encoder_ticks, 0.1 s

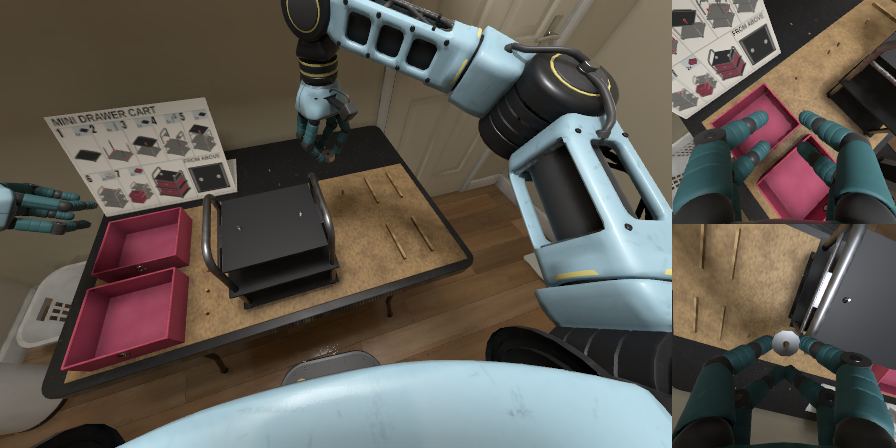R joints 103 19 -86 74 100 -102 -59, 520 -63 309, 0 -1 -100, -43 90 -1, 21, tips 19 -17 131, 19 20 131, -19 5 130, -19 -5 130. L joints 124 97 -110 108 104 -72 66, 469 409 277, 47 -33 -82, -58 -82 0, 30, tips 19 22 131, 19 -24 131, -19 -23 131, -19 22 131. Torso joints 651. Base. Camera 124 -12 601, 56 -11 -82, -19 -98 0
3225,2259,1073,2888,3183,890,1382,21,19,-17,131,19,20,131,-19,5,130,-19,-5,130,3459,3157,791,3279,3232,1233,2796,30,19,22,131,19,-24,131,-19,-23,131,-19,22,131,651,0,0,2048

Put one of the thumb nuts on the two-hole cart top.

3217,2257,1090,2917,3186,885,1269,6,19,-5,126,19,0,123,-19,-12,121,-19,12,121,3459,3157,791,3279,3232,1233,2796,30,19,23,131,19,-23,132,-19,-24,131,-19,23,131,651,0,0,2048
